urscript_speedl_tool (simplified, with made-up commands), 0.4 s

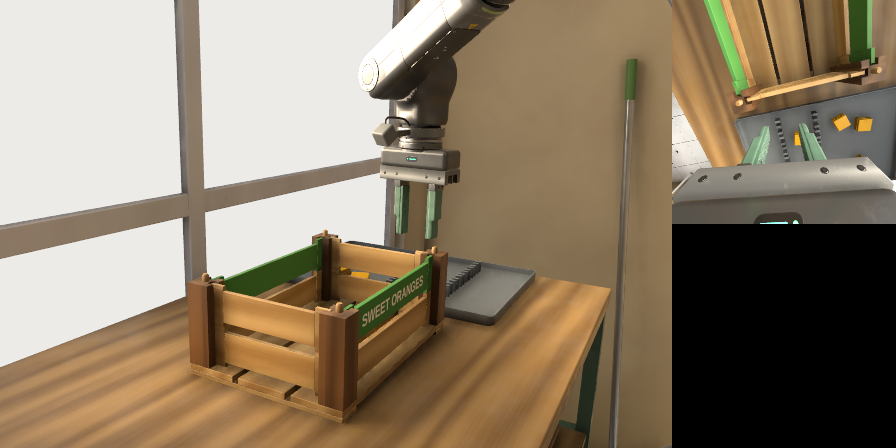R 127 197 867, 0 100 0, -78 0 62, 41. Base. Camera 331, 0 22 98, 100 -2 0

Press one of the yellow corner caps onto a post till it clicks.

speedl(in_tool([-0.169, 0.072, 0.090, 0.00, 0.01, 0.12]), a=5)
rq_move(160)
set_base([0.000, 0.000, 0.000])
